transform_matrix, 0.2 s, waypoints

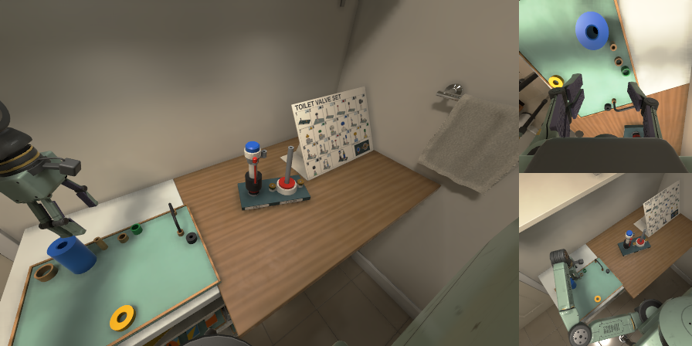R 684 156 977, -5 -12 -99, 92 -40 0, 71. Base. Camera 228 -45 1341, 65 -40 -64, -52 -85 0
matrix: 0.395 0.917 -0.054 0.684 0.910 -0.398 -0.119 0.156 -0.130 -0.002 -0.991 0.977; gripper: 0.071
base: 0.000 0.000 0.000

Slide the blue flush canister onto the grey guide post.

matrix: 0.394 0.917 -0.056 0.690 0.909 -0.398 -0.123 0.205 -0.136 -0.003 -0.991 0.961
